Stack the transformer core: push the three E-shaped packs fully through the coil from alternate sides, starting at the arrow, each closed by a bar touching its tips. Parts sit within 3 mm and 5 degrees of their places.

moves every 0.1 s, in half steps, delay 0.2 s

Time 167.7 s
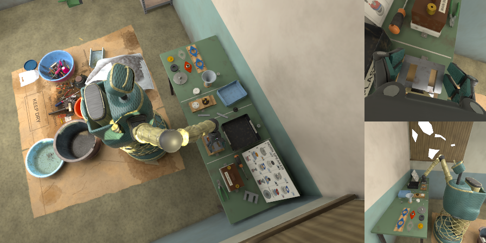C572 R561885324521581446407500464097e484750308

hold
hold
R498508504
R497518506
R497528508500502500500
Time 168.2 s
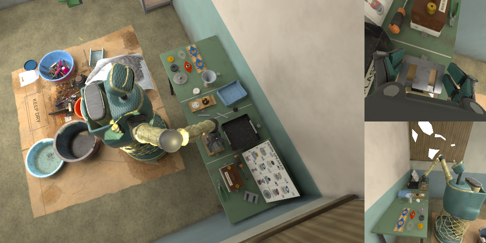C572 R560886325521581446407500464097e485751308

R495534509
R492530513
R492518517
R491508521
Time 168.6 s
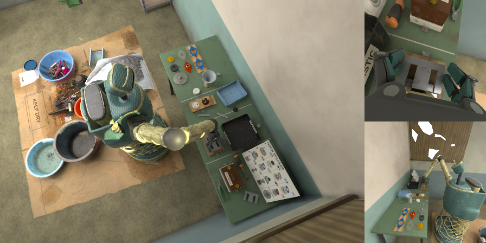C572 R560892326520581445406500465097e489752310

R489502523
R488500527
R488500527
R488500527502500502500
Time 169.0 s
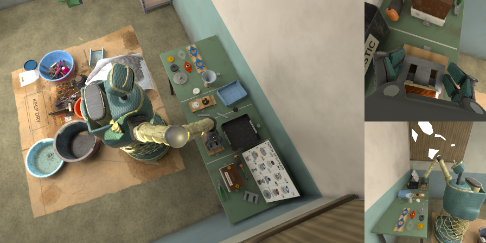C572 R558894331521581445406500465097e491753315

R488500527
R490500527
R491500525
R491500521
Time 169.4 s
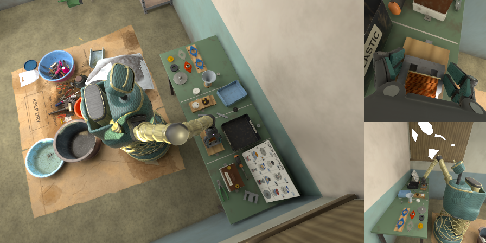C572 R556894336520581445406500465097e492752318

R494500515
R497500510
hold
R497500506502500500500
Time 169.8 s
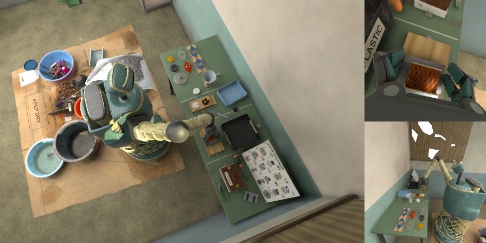C572 R555894338520581445406500465097e492752319

hold
R498502504502500500515
R499500504
R500500502
R500500498
hold
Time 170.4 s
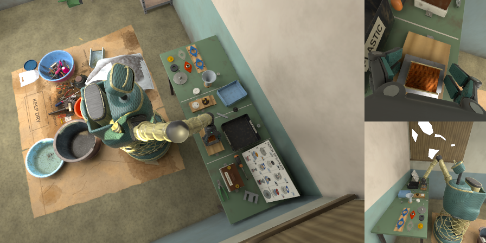C572 R555894339520582446406500465110e492752319

R500502498
hold
hold
R500502502
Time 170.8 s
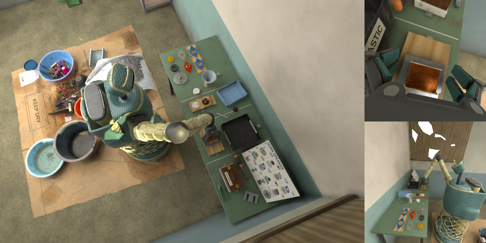C572 R555894338520582446406500465112e492752319

hold
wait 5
R500500500
hold
hold
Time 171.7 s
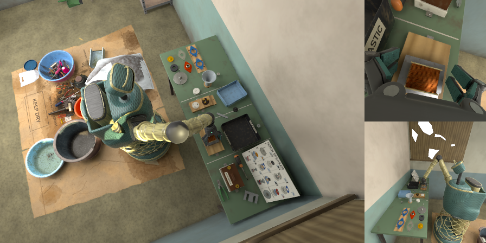C572 R555894339520582446406500465112e492752319

hold
R500492500
R500480500
R499462504
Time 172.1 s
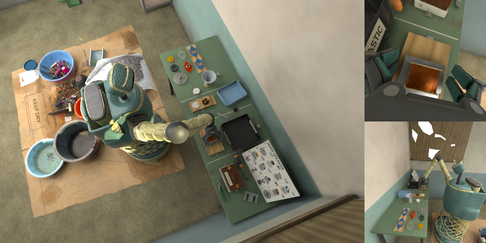C572 R555893338520582446406500465112e492752319

R503450510500504500500
R509454523500510500500
R515468540502516502500
R522486561502524502500
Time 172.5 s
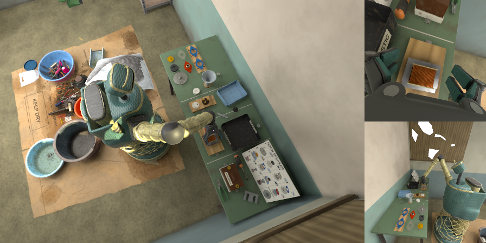C572 R555884340519582446406500467112e487749317

R526498576502530500500
R529504586504534501500
R531504589504534501500
R531504589504534501500
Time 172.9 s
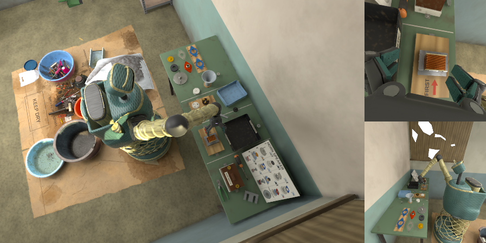C572 R561881357506584445401500489112e494750330

R529504588504534499500
R529506586504532499500
R528508582504530499500e538530547
R527514574504530499500e535532541
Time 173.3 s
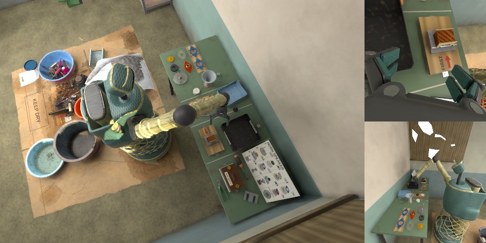C572 R568882376492585448401500515112e504756346

R526518566504528499500e531530542
R523524555504522499500e527528538
R518528545504518499500
R513532528502514498500
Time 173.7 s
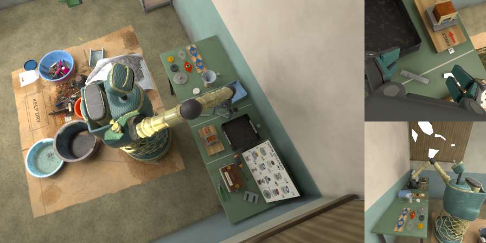C572 R574885391483587453406500535112e512764355

R510532513502508500500
R506524503
R502516498
R498508498500500498500
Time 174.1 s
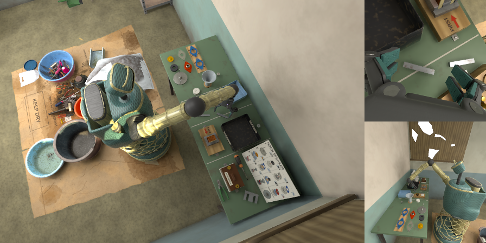C572 R576891395479587456409499541112e516769359

hold
hold
hold
R502510500500500500495
